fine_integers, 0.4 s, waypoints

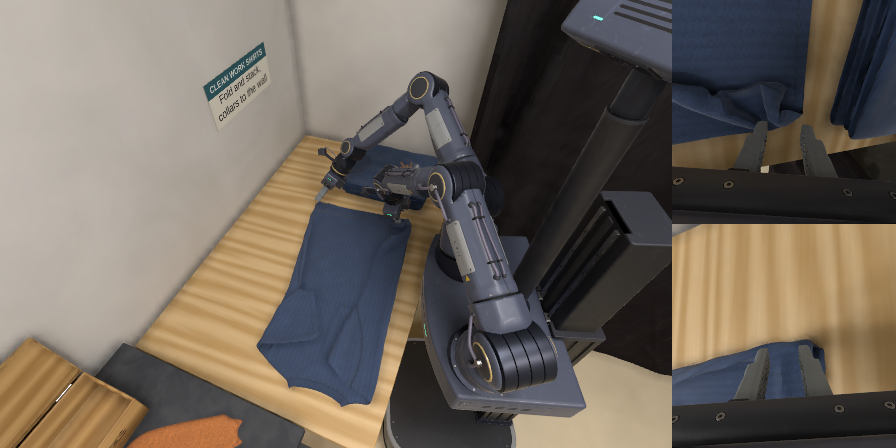R 511 -482 66, 55 19 -81, -21 -91 -35, 30. L 224 -378 88, -23 -28 -93, -27 -90 34, 34. Base. Camera 328 483 980, 9 -67 -74, -100 -9 -5
51142,-48190,6628,-27103,4336,-7787,2996,22421,-37827,8770,27719,-4487,-2707,3357,0,0,0

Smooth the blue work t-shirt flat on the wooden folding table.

51934,-45039,10336,-28365,2412,-6272,2996,28207,-25407,13629,27029,-8752,-718,3357,2,-5,5
